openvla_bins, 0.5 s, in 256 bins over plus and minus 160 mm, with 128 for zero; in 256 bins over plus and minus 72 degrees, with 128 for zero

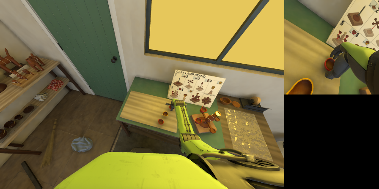R 285 118 906, -3 63 78, 34 -72 60, 58, tips 15 10 124, 23 83 125, 6 83 125, -10 40 66. Base. Camera 1674, 0 -56 -83

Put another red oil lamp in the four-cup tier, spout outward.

128 128 128 128 128 128 107 128 132 128 128 123 128 128 123 128 128 128 128 128 128 128
